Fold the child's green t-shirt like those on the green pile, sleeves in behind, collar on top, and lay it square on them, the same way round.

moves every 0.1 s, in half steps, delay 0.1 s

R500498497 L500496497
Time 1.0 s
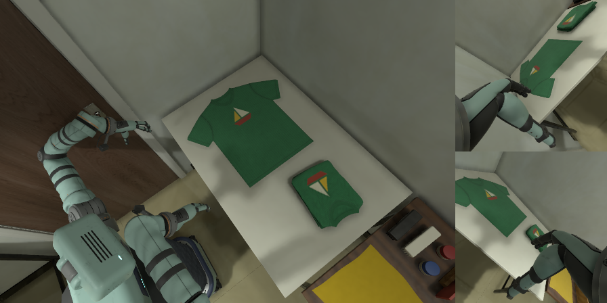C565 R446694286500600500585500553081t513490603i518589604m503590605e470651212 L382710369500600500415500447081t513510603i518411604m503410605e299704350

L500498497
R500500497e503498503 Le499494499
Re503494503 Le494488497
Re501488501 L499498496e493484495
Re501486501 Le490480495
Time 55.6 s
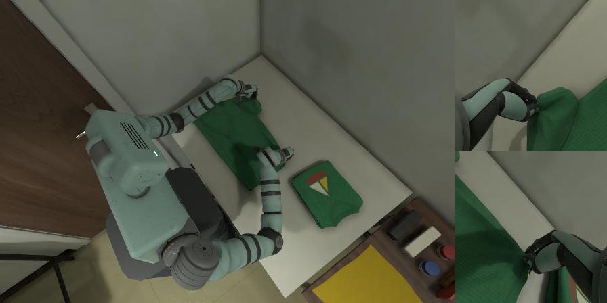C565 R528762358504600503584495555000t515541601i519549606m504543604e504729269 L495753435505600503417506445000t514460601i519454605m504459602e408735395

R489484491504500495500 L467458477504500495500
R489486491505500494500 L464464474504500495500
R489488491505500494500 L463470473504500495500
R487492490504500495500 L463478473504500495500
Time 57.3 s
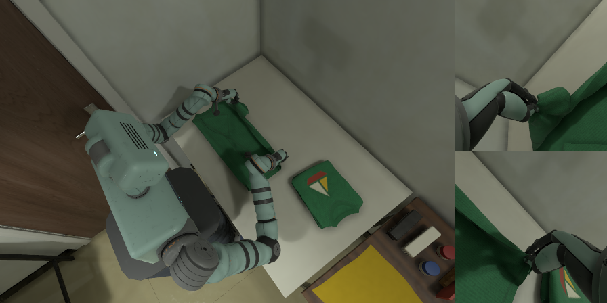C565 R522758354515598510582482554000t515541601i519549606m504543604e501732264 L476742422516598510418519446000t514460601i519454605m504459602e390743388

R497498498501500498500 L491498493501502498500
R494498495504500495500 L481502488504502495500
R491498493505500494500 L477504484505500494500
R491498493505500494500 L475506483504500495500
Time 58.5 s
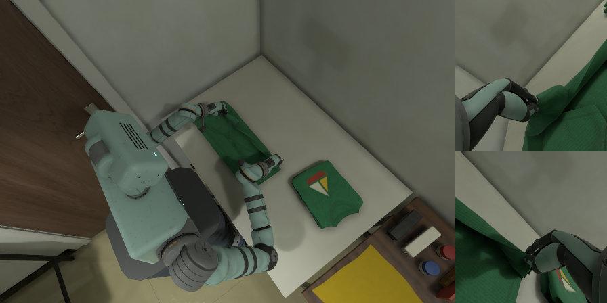C565 R517759351530593519578464551000t515541601i519549606m504543604e498735257 L460752413530593519421536449000t514460601i519454605m504460602e364745371

R493506492506500492500 L474528485506500492500
R493504492503500492500 L480524487503500492500
R494504495504500495500m501484490 L484522488502500494500t507463465i495537473
R495506496504500495500 L486520489504500495500t507464466m500509495
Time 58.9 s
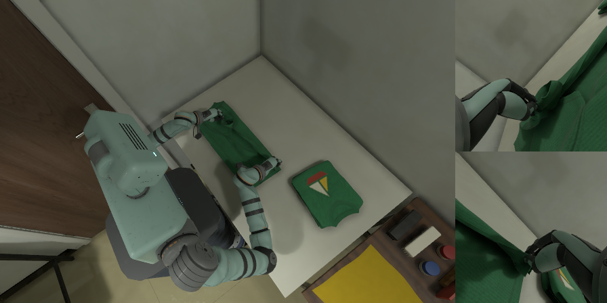C565 R516761350535591523576459549000t515541601i519549606m504543604e497736255 L456758410535591522423541451000t517456600i519449607m504466598e356744364

R495506496 L488514493502500497500i495542471m500505498
R495502496502500497500i496462474 L491510495502500497500i495543471
R497500498 L495506496
Lt506464466
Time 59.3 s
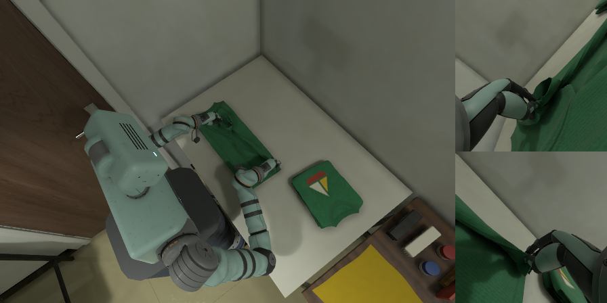C565 R516762350537590524575456549000t515541601i519549606m503542604e497737254 L454761410537590524424544452000t516456600i519448607m504471596e353743361

Rm501484489 Li495544470
Lt506464465i495545470
hold
R500496497
Lm500501500
hold
Ri496461473
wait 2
R497498498 L497496498
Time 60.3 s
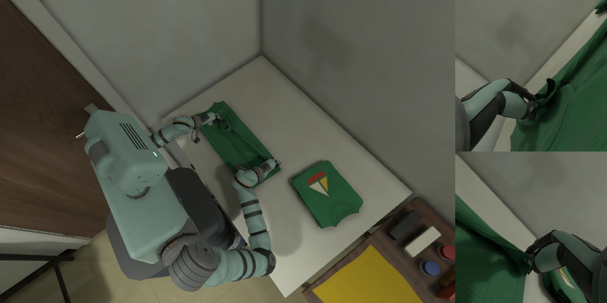C565 R516762350537590524575456549000t515541601i519549606m504542604e497737254 L454761410537590524424544451000t516454600i519447607m504471596e353743361

R495498496t505534472i496465478m501487491 L495496496t504469473i495541476m500498501
R495496496t501516491i498480491m500497497 L495496496t500488493i497526489m500489506
R495496496t498495502i499495498m500504501 L497498495t497507503i498511497m500485508
R495498496t498485503i500503499m500511501 L497498495t497518504i499501498m499481507
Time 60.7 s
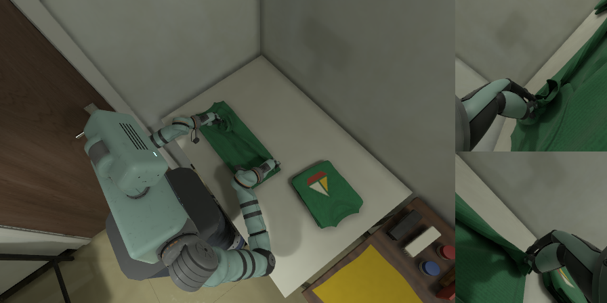C565 R515762349537590524575456549000t514540601i517550606m503543604e496737254 L453761409537590524424544451000t515457601i519447607m504463601e352743360

R495498496t498487504i500498499m501507502 L495496496t497515504i499506497m499490504
R495496496t498483502i500505499m501510500 L495496496t498519503i499499498m499490503
R495496496t499493501i500503500m500504500 L495498496t499507501i500499499m500496501
R497498495t500495500i500506500m500505500 L495498496t500507500i500492500m500492500
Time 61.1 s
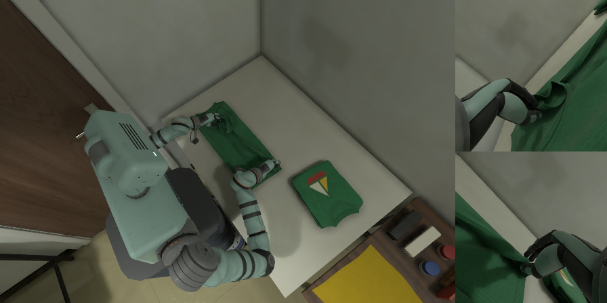C565 R514762349537590524575456549018t512523605i518553605m504554605e496737253 L453761408537590524424544451013t512475605i518450605m503450606e351742359

R497498495t500499500i500503500m500502500 L495496496t501499500i500497501m500497500
R495496496t500497500i500505500m500504500 L495496496t501504500i500493501m500493500
R494496495 L494498495
R491498493498500503500 L491496493498500503500i500496500
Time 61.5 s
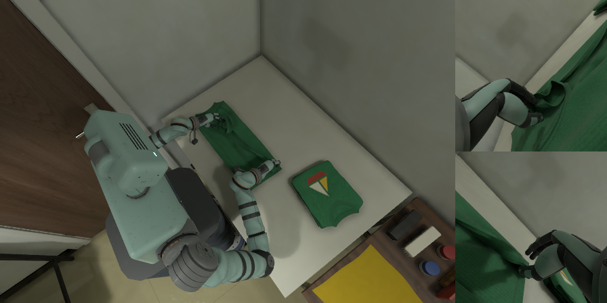C565 R513762348537590524575456549024t512521605i518558605m504558605e495738253 L452761408537590524424544451023t513478605i518443605m503443605e350742359

R486498492495500506500 L489496491495500506500t500502500
R485496490494498508500e500500500 L485496490495498509500
R484494488493498509500 L483496489494498511500
R484494488493500512500 L483496486491500511500
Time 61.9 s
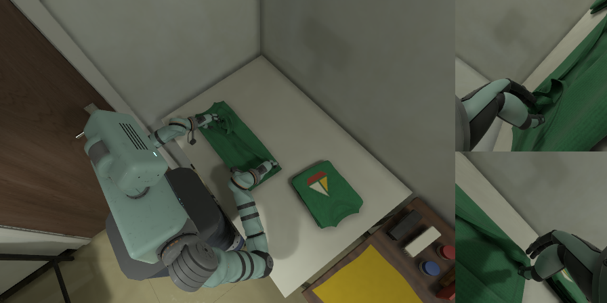C565 R510762346531593520577463551026t512520605i518559605m504559605e494738252 L448761406531593520422537449026t513480605i518441605m503441605e349741359

R483494489493500512500 L481494488493500512500
R481490488491500511500 L481490488493500512500
R481484488490500513500 L481482488490500513500
R486480492493502512500 L486478492492500514500
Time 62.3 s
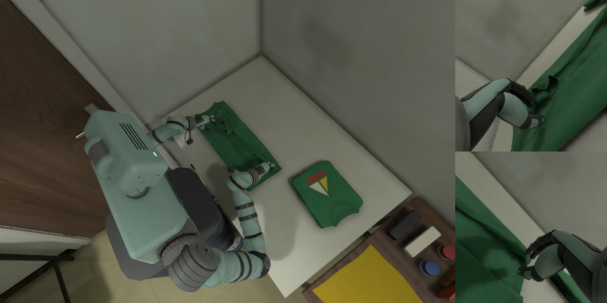C565 R506760344522597514580474553026t512520605i518559605m504559605e491740253 L444759403522597514419526447026t513480605i518441605m503441605e349741361

R492476494494502511500 L492476494494500511500
R495474496494500508500 L497474498494500508500
R498474499495498506500e502498514 L498474499497500508500
R501476498496500505500e502498514 L501474498498500506500
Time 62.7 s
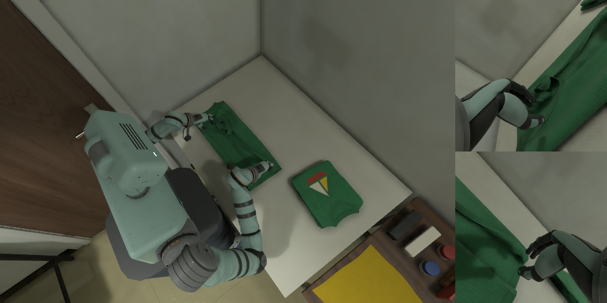C565 R505755343515598510582482554026t512520605i518559605m504559605e489741256 L443754403515598510418518446026t513480605i518441605m503441605e352742365

R500476497496500505500e496502515 L501476498496500505500
R500478497498500503500e496502515 L500482500e495486545
R500480500499500502500 L500488500499500502500e477468566
R498488499499500502500 Le484476546
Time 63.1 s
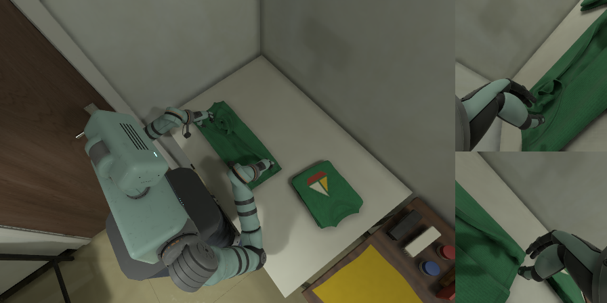C565 R505751343512599508582486555026t512520605i518559605m504559605e489741259 L443751403512599508417515446026t513480605i518441605m503441605e351739374

R498494499
hold
hold
R501498493500496500500t501498500i500502500m500502500 L509496502t500496500i500503500m500503500
